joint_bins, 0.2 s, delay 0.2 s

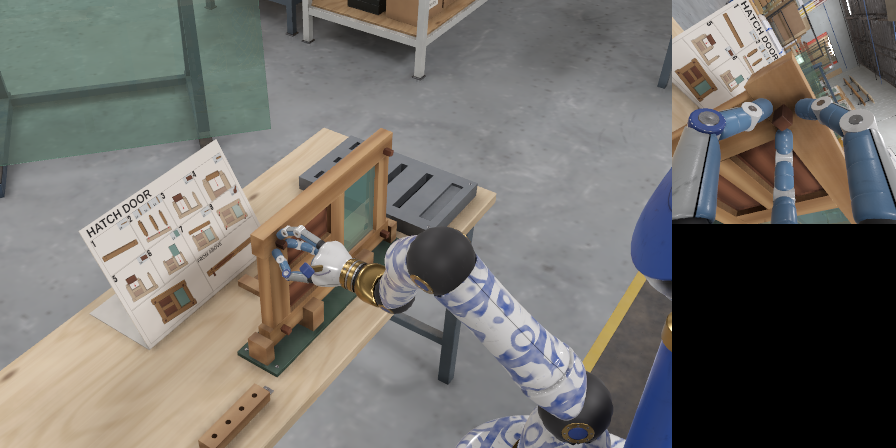R joints -26 37 -43 126 -9 -67 88, 672 -73 263, 100 -3 -4, -1 -87 50, 25, tips 0 -21 147, 18 10 147, -18 11 146. Torso joints 513. Base. Camera -73 875 1286, 43 -65 -63, -84 -55 0

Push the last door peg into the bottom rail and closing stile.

124 114 119 148 119 120 125 65 128 129 128 127 127 128 129 128 128 128 128 128 128
